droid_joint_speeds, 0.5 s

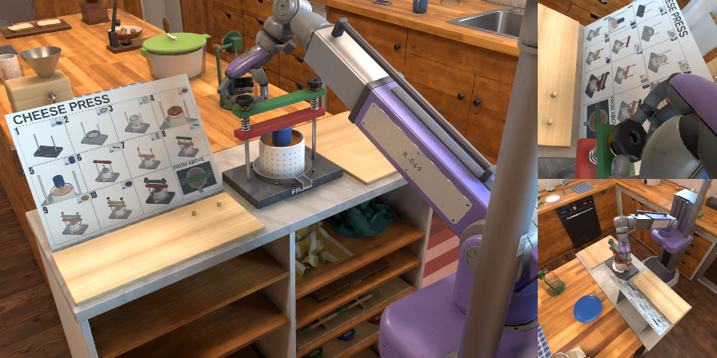R joints -9 117 146 30 -94 -47, 636 193 231, 0 0 -100, 44 90 0, 15, tips 17 24 104, 17 73 105, 7 35 84, -8 31 76, -17 32 67. Torso joints 562. Camera -383 698 698, 76 -42 -50, -50 -87 -3

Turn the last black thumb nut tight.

[-0.35, 0.08, -0.091, -1.26, 0.33, 1.96, 1.00, 0.000, 0.002, -0.001, 0.000, -0.003, -0.001, 0.000, -0.003, -0.013, 0.001, -0.004, -0.012, 0.002, -0.003, -0.012, 0.000]
